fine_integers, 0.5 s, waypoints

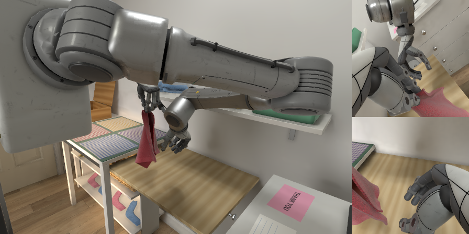R 457 -31 947, -15 53 -83, 98 -1 -19, 34, tips 14 25 134, 25 76 135, 7 76 135, -11 76 131. L 458 96 1081, 6 0 -100, -3 100 0, 0, tips 16 -35 134, 25 -51 135, 9 -53 136, -12 -52 132. Base. Camera -69 -563 1299, 70 66 -29, 69 -72 2
45688,-3078,94725,-18943,-17776,-3572,3413,1444,2530,13378,2508,7571,13549,650,7554,13548,-1128,7604,13137,45784,9641,108075,-504,30820,23,44,1606,-3533,13396,2480,-5054,13453,911,-5340,13622,-1159,-5161,13151,0,0,0

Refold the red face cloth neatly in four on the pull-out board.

43951,1512,87440,-17980,-16679,-4662,3399,1423,2540,13377,2505,7575,13547,648,7559,13545,-1126,7609,13134,45805,9650,108025,-517,30823,22,0,2084,-7566,11447,1820,-2954,12377,476,-3935,12809,-1160,-5230,13147,-1,3,2
